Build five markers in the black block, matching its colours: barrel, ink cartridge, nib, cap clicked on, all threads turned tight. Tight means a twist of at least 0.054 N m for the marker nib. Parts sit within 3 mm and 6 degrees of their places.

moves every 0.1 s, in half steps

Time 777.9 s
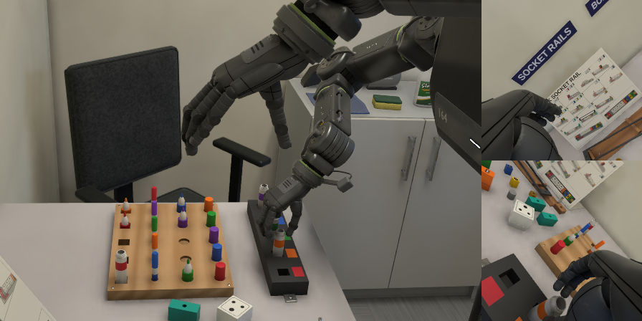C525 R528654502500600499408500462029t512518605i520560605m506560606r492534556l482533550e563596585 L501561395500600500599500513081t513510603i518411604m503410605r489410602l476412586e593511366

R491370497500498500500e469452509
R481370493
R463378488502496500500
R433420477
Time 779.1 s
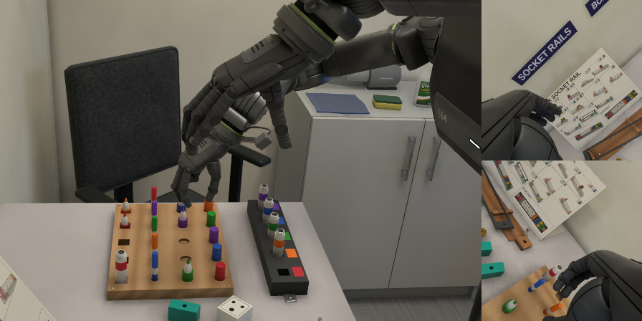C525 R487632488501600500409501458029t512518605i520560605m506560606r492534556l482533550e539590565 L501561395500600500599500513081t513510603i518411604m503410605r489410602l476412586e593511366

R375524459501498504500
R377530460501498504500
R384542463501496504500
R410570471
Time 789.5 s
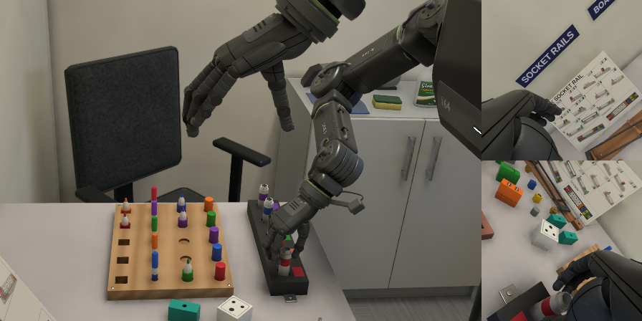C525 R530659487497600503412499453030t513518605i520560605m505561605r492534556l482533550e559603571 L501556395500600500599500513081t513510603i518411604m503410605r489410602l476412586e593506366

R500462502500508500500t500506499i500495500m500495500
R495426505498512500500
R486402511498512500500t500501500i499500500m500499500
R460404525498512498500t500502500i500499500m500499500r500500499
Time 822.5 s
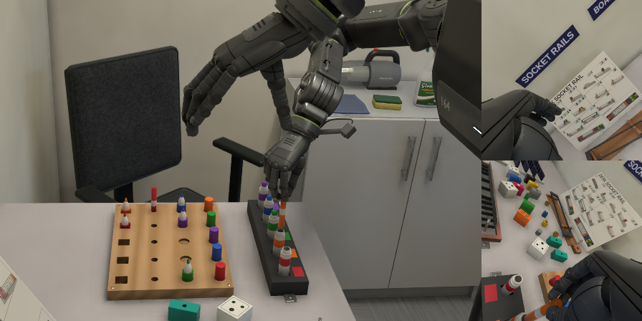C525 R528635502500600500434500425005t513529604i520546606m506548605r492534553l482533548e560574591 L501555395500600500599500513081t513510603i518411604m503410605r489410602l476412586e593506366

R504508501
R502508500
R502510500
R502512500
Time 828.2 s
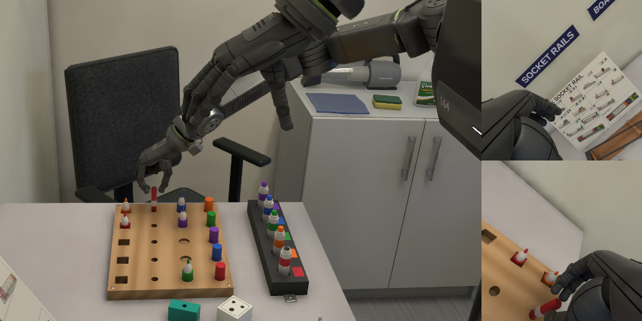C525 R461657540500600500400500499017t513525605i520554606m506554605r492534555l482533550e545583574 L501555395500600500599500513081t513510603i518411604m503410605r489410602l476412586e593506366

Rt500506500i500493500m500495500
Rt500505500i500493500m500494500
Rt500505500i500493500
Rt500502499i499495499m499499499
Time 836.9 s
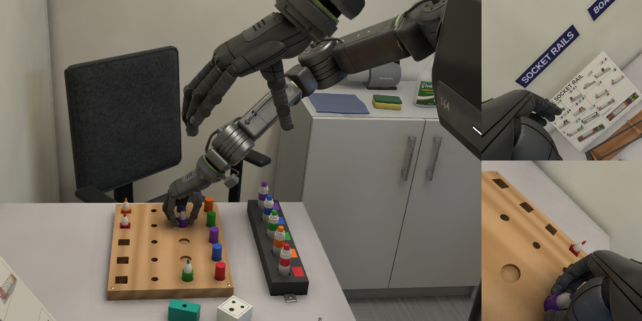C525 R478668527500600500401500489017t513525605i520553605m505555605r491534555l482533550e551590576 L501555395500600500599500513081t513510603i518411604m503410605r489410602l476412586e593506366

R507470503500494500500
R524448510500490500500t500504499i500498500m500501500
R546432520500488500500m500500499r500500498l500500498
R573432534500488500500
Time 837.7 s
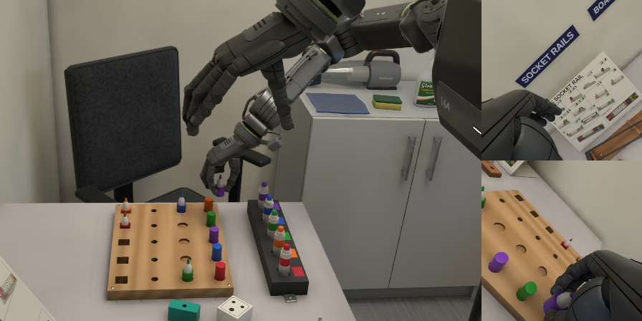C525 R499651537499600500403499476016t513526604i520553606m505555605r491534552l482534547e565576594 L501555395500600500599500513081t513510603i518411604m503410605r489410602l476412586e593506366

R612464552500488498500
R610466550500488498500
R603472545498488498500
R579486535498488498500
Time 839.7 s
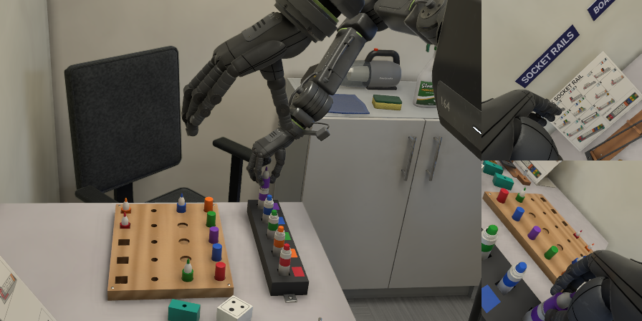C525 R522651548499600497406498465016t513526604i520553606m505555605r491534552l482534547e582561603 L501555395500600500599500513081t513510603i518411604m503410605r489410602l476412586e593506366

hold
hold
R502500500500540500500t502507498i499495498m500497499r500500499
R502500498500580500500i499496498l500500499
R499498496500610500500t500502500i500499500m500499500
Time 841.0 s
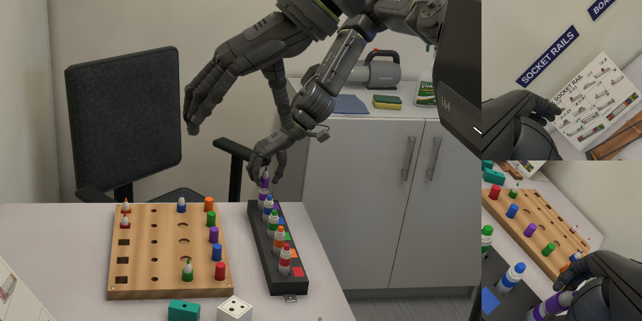C525 R523652548499600497406498466027t512520604i520560605m505559605r491534554l482534548e582561603 L501555395500600500599500513081t513510603i518411604m503410605r489410602l476412586e593506366

R502498502498436500500l500500501
R502498500498440500500i500499500
R500496502498446502500r500500501
R500496502498450502500
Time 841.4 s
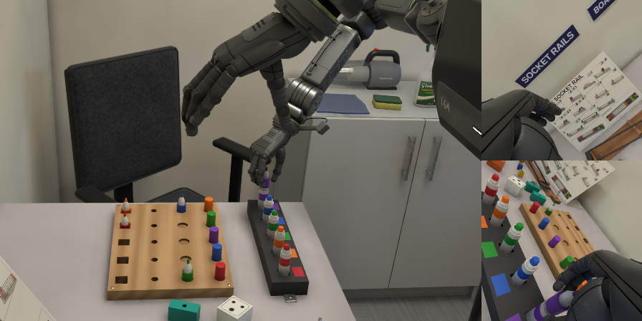C525 R523652548501600496421498438027t512519604i520560605m505559605r491534555l482534549e582560603 L501556395500600500599500513081t513510603i518411604m503410605r489410602l476412586e593506366

R500498500498452502500
R502498498498450502500
R502498498498446502500
R502498500498424502500
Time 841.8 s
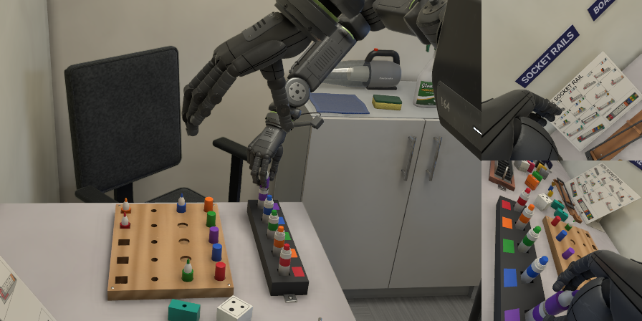C525 R523652549501600496445497416027t512519604i520559605m505559605r491534555l482534549e581561603 L501555395500600500599500513081t513510603i518411604m503410605r489410602l476412586e593506366

R502498500498398502500
R500496498498376502500e441540476
R500496498498366502500
R498496500498362502500
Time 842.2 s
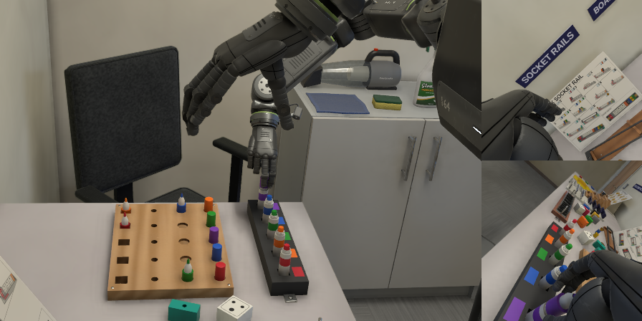C525 R522651549502600496507496400027t512519604i520559605m505559605r491534555l482534549e572567599 L501555395500600500599500513081t513510603i518411604m503410605r489410602l476412586e593506366

R500498500500362502500
R500498500500370502500e416526450
R500498498503376504500e410492449
R500498498503378504500e392452440
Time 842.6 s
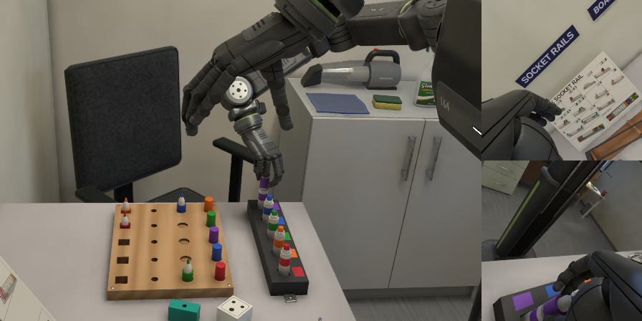C525 R522651548503600496575495434027t512519604i520559605m505559605r491534555l482534549e559572591 L501555395500600500599500513081t513510603i518411604m503410605r489410602l476412586e593506366

R498498500503372504500e388430430
R497496505505368505500e398424426
R499496506505364505500e414434426
R501496504503374506500t500504500i500496500m500496500l501499501e436450438
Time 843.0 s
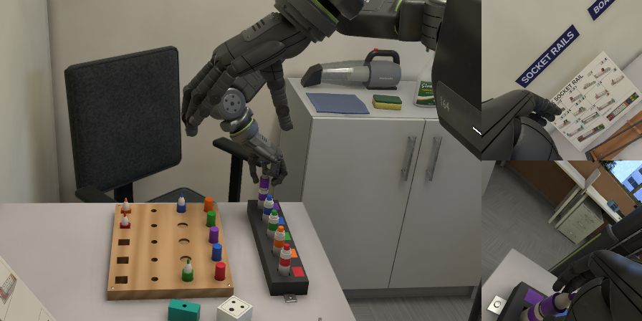C525 R522651548502600498600498494027t512519604i520559605m505559605r491534555l482534549e542561580 L500556395500600500599500513081t513510603i518411604m503410605r489410602l476412586e593506366

R502496502503392504500
R502498502503424504500t500504500i500496500m500496500
R502498500502458502500t500504500i500496500m500497500
Ri500499500m500499500
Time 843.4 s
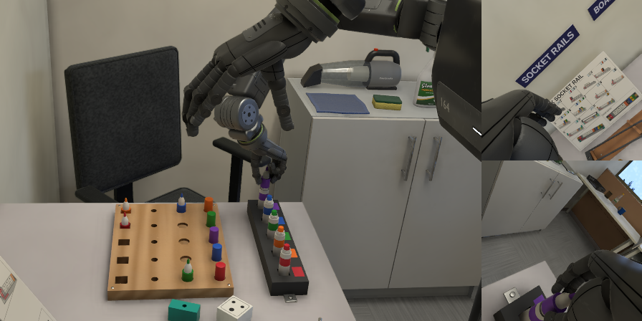C525 R522651548500600500585500552018t513524604i520555605m505555605r492534555l482533550e537557574 L501555395500600500599500513081t513510603i518411604m503410605r489410602l476412586e593506366

R500500500500496500500t501508498i500496499m500497499r500500498l500500498
Rt501511497i499495498m500495498
Rr500500497
Ri499495499m500494498l501500498
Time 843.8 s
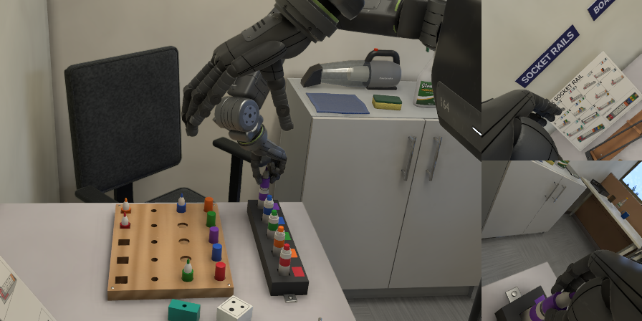C525 R521651548500600500584500554015t513526604i520553605m505554605r492534553l482533548e537557574 L501555395500600500599500513081t513510603i518411604m503410605r489410602l476412586e593506366

R502498500500506500500r500500498
R502498500500530500500r500500498l501500498e505500505
R502500502500560500500r500500498l500500498
R502500502500594500500
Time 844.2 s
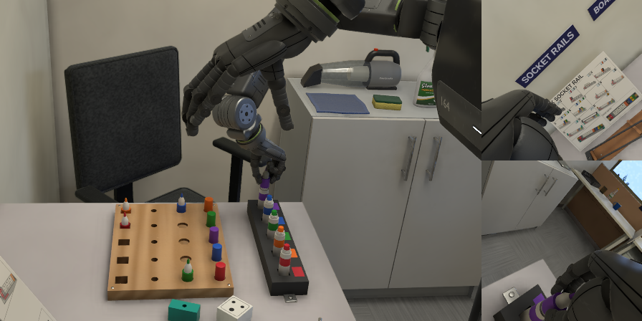C525 R521651548500600500591500541014t513526604i520552605m505553605r492534551l483533546e538557575 L501555395500600500599500513081t513510603i518411604m503410605r489410602l476412586e593506366

R504500501500620500500r500500498l500500498e535512541
R502498502500634500500
R502500500500640500500e556504555
R502500500498640500500r500501498l500501499e574512564
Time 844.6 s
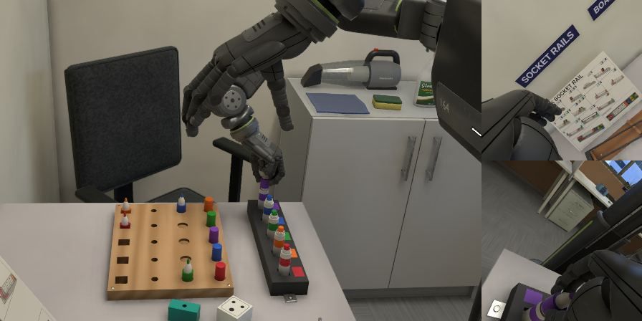C525 R522651548500600500595500469014t513526604i520552605m505553605r492534549l482533544e545559583 L501555395500600500599500513081t513510603i518411604m503410605r489410602l476412586e593506366

R502500500498640500500e591518569
R502500502500640500500
R502498502500640500500
R502500502500642502500
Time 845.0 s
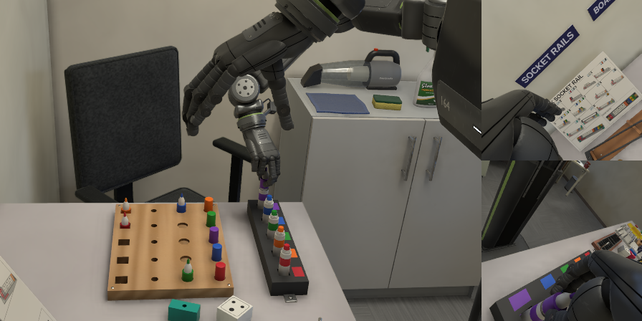C525 R522651548501600501542500409014t513526604i520552605m505553605r492535548l482534543e560561594 L501555395500600500599500513081t513510603i518411604m503410605r489410602l476412586e593506366

R502498500498638502500
R502500500498622502500
R504500499498604502500
R502500500500590502500
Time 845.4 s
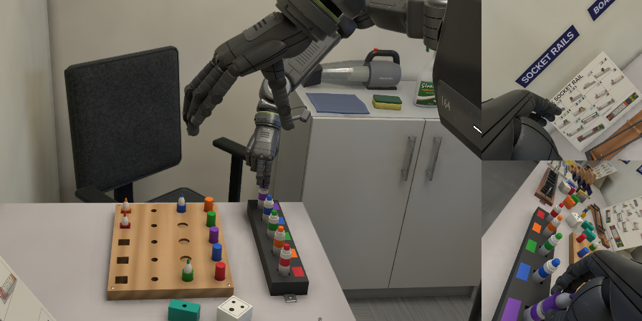C525 R522652549501600501469501405014t513526604i520552605m505553604r492535548l482534543e574560601 L501555395500600500599500513081t513510603i518411604m503410605r489410602l476412586e593506366

R502498498498580502500
R504498497498570502500
R503498495498562502500
R503500495498558500500
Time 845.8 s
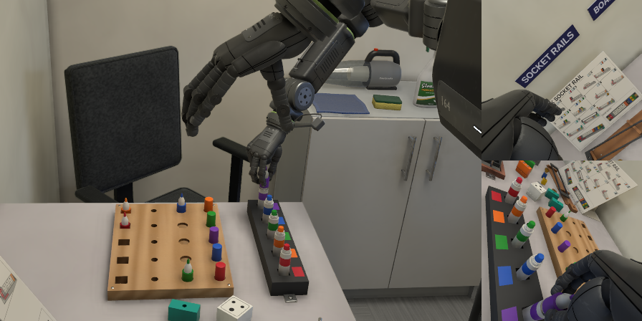C525 R522651549501600501432501427014t513526604i520552605m505553604r492535548l482534543e579559602 L501555395500600500599500513081t513510603i518411604m503410605r489410602l476412586e593506366

R503500495498560500500
R502500498500572500500
R500498500500590502500
R498498500501602504500t500506498i500498499m500497499l500501500
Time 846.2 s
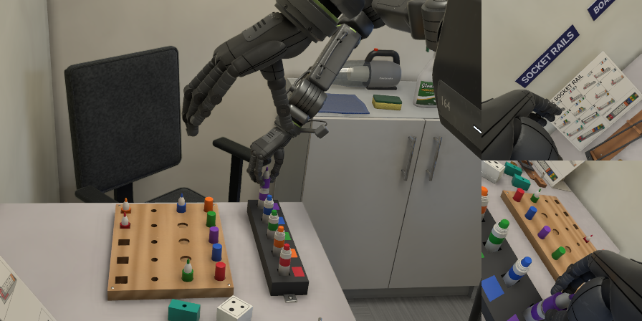C525 R522652548502600501412502453014t513526604i520552605m505553604r492535548l482534543e580560603 L501555395500600500599500513081t513510603i518411604m503410605r489410602l476412586e593506366

R498498498499602504500t500501500i500499500m500499500l500501500
R500498498499578504500t500499500i500501500m500501500l500499500
R502498498500522502500t500499500i500502500m500502500l500499500
R502498500502464502500t500498500i500503500m500502500
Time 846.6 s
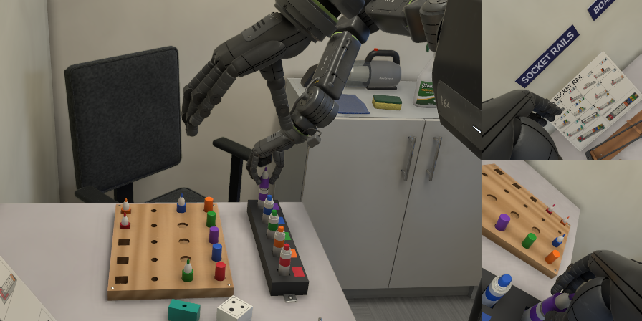C525 R522651548500600499400500505017t512524604i520553605m505555605r492535548l482534543e575563601 L500556395500600500599500513081t513510603i518411604m503410605r489410602l476412586e593506366

R504500501502416500500t501498500i500503500m500503500
R504500501500396498500t501497500i500503500m500503500
R504498501500402500500t500497500i500503500r500500502l500500502
R500496500498418502500i500503500m500502500r500500503
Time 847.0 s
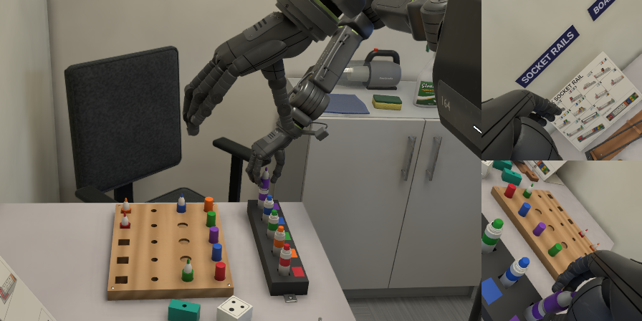C525 R522652549502600501408502461023t513522604i520557605m505558605r492535548l482534543e580560603 L501555395500600500599500513081t513510603i518411604m503410605r489410602l476412586e593506366

R498496498498434502500t500498500r500499503
R498498500498440502500r500499505l501499504
R498498500498440500500
R500498500498434500500l500500503
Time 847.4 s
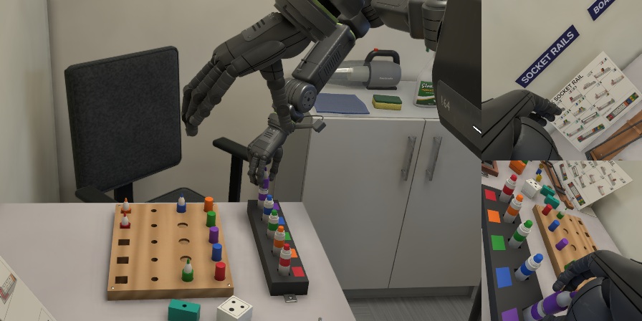C525 R522652549501600501434501425027t513519604i520559605m505559605r492533553l482533548e579559602 L501555395500600500599500513081t513510603i518411604m503410605r489410602l476412586e593506366

R501496496498426500500r500500502l500500501
R501496496498422500500l500500502
R501496496498408500500
R501498496498388500500
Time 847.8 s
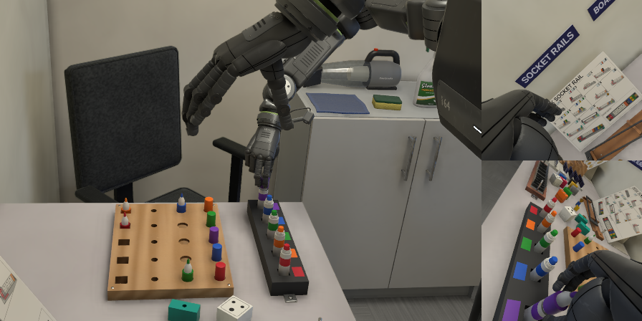C525 R522652549501600501474501404027t513519604i520559605m505559605r492533555l482533550e574561601 L501555395500600500599500513081t513510603i518411604m503410605r489410602l476412586e593506366

R501498496498372500500e417518464
R502498498498362500500
R500496500500360500500
R502496500500358500500
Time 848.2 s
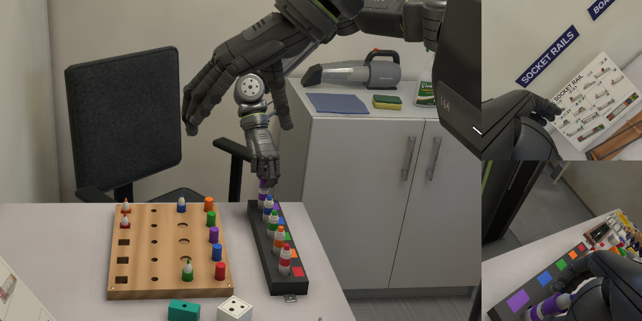C525 R522652548500600500539500408027t513519604i520559605m505559605r492533555l482533550e560564594 L501555395500600500599500513081t513510603i518411604m503410605r489410602l476412586e593506366

R502498500502358500500e412504438
R502500500502358500500e411486432
R502500502502360500500e415474431
R500498502502360500500e421466428
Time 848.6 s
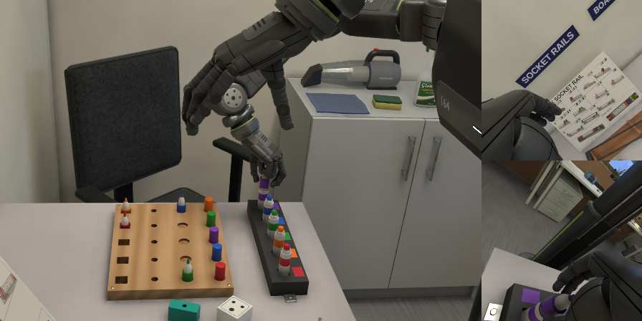C525 R522652548500600499597500477027t513519604i520559605m505559605r492533555l482533550e546563584 L501555395500600500599500513081t513510603i518411604m503410605r489410602l476412586e593506366

R500498502502372502500t500505500i500496500m500496500e436464438
R500496502502390502500
R502498502502424502500i500496500e472478468
R502498502502458502500t500501500i500501500m500501500
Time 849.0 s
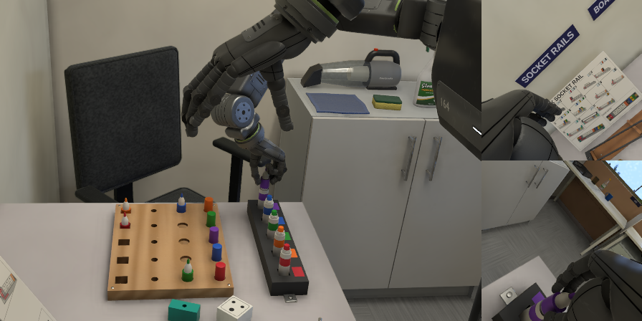C525 R522651548500600499591500542019t513524604i520555605m505555605r492533555l482533550e538558576 L501556395500600500599500513081t513510603i518411604m503410605r489410602l476412586e593506366

Rt500504499i500498500m500498500r500500499l500500499
Rt500501500r499500500l501500500
Rt500502500i500499500m500499500
Rt500506498i500498499m500498499r500501499l500500499
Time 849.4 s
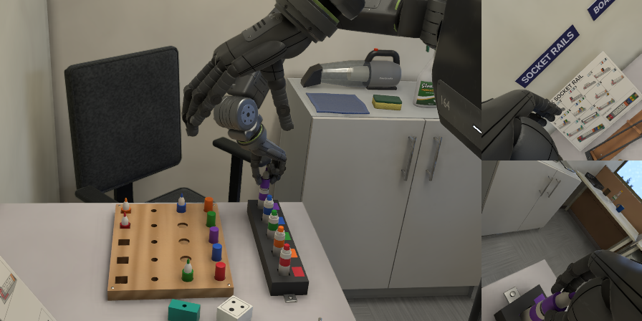C525 R522651548500600500587500549017t513525604i520554605m505555605r491533555l482533550e537557574 L501555395500600500599500513081t513510603i518411604m503410605r489410602l476412586e593506366

R502500500500506500500t501511497i499496499m500496499r500500497l500500498
R502500500500526500500
R502500502500554500500i499495499m500495499r500500498l501500498
R502500502500588500500i499494499m499495498r500500498l501501498e523510526
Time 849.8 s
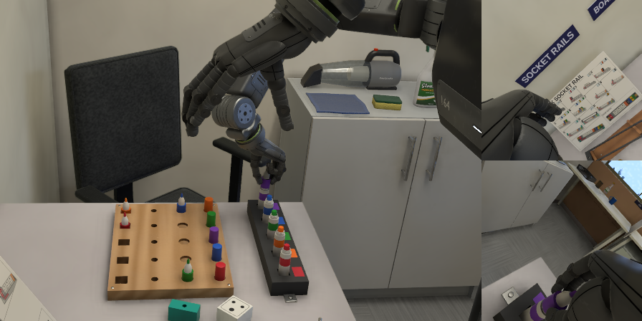C525 R522651548500600500593500537014t513527604i520554605m506554605r491533552l482533548e538558575 L501555395500600500599500513081t513510603i518411604m503410605r489410602l476412586e593506366

R502500502500614500500m499494498r500500498
R502500502500628500500r500500498l500500498e542512545
R502500502500632500500
R502500500498634500500t501510497m500496498r500500498l500500498
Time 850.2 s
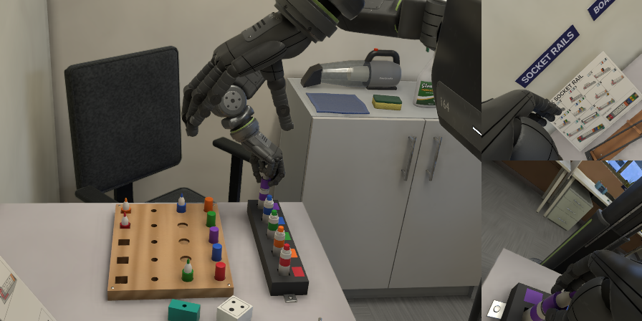C525 R522652548500600501595500468014t513527604i519553605m505553605r492534550l482533546e545560583 L501555395500600500599500513081t513510603i518411604m503410605r489410602l476412586e593506366

R502500500498634500500e587518566
R502500500498634500500
R502500502500634500500r500501499l500501499
R502500502500634500500
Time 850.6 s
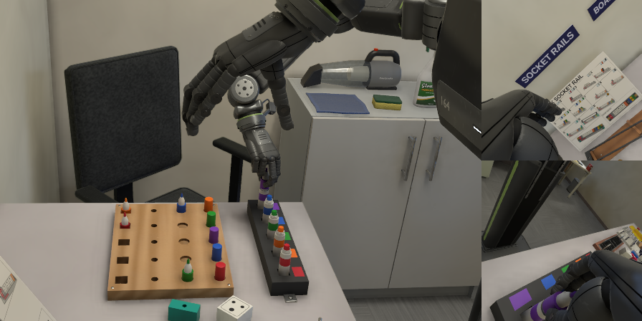C525 R522652548500600500553500415014t512527604i519553605m505554604r492534549l482534544e559562594 L501555395500600500599500513081t513510603i518411604m503410605r489410602l476412586e593506366

R502498502500634502500
R502500500498628502500
R502500500500620502500m500496499r500501499l500501499
R504500499498602502500
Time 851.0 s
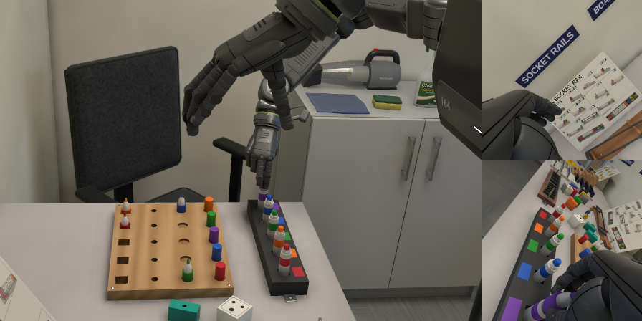C525 R522652549501600501470502405014t512527604i519553605m505553604r492535548l482535544e573560601 L501555395500600500599500513081t513510603i518411604m503410605r489410602l476412586e593506366

R502498498498582502500
R501498496498566502500
R501498496498560502500
R504500497498560502500
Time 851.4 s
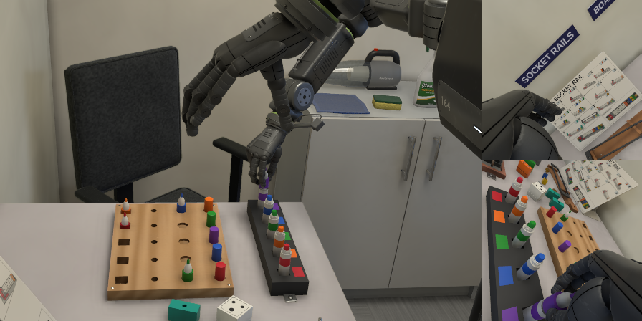C525 R522652549501600501432502427014t512527604i519553605m505554605r492535547l481535543e579559602 L501555395500600500599500513081t513510603i518411604m503410605r489410602l476412586e593506366

R504498497498568502500
R502498498498574502500
R498498498500582502500
R498498498500596502500
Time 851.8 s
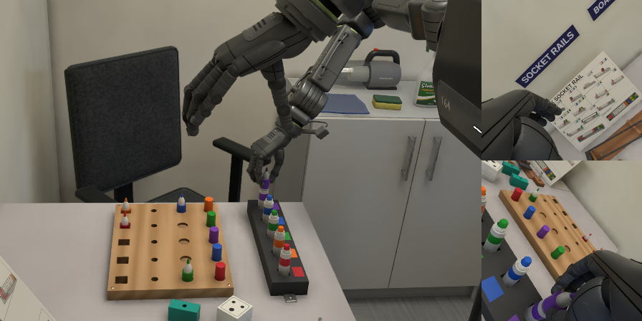C525 R522652549501600500411501455014t512527604i519553605m505554605r492535547l481535543e580560603 L501555395500600500599500513081t513510603i518411604m503410605r489410602l476412586e593506366

R498498498500612502500t501508498r500501500
R500498500501612504500t500503499i500498499m500498499
R500498500500596502500t500499500i500501500m500501500r500499500
R502498500500544502500t500499500r500499500
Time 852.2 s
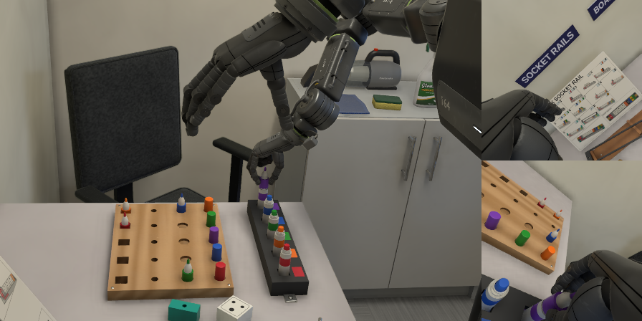C525 R522652549500600500402500521015t512526604i520554605m505554605r492536547l481535543e573565600 L501555395500600500599500513081t513510603i518411604m503410605r489410602l476412586e593506366

R502498500500488500500t500499500i500502500m500502500
R504500499502432500500t500498500i500503500m500502500
R504500501502396500500t500496500i500504500m500504500
R504500501500390500500i500504500m500503500r500500501l500500501
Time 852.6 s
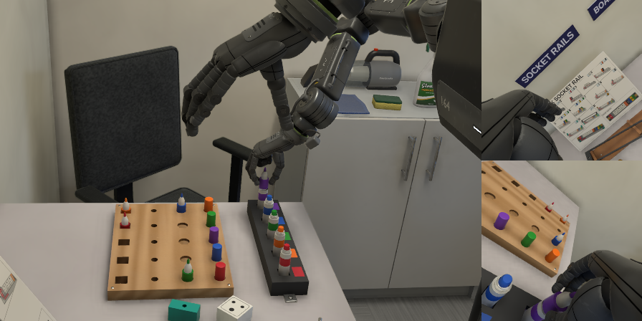C525 R522652548501600500400501506019t512524604i520556605m505556605r492535547l481535543e576563601 L501555395500600500599500513081t513510603i518411604m503410605r489410602l476412586e593506366

R502498502500398500500r500500503l501498502
R502498500498410500500t501498500r500499503l500499502
R500496500498420500500r500499505l500498504
R500496500498430502500t501498500l500499503
